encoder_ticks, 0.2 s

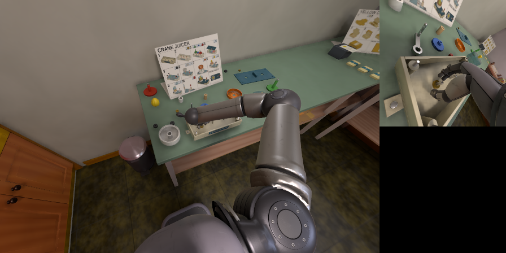R joints 99 50 52 106 -126 -79 128, 496 -251 30, 0 0 -100, 49 -87 0, 33, tips 13 17 104, 20 63 105, 6 64 105, -8 34 55. Torso joints 831. Base. Head -22 55. Camera 118 -29 633, 53 -21 -82, -37 -93 0
3179,2614,2640,3249,612,1152,3502,33,13,17,104,20,63,105,6,64,105,-8,34,55,831,0,0,2048,1798,2673

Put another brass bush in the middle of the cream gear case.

3211,2623,2645,3259,610,1175,3424,31,13,18,104,20,61,105,5,61,106,-8,34,55,831,0,0,2048,1799,2672
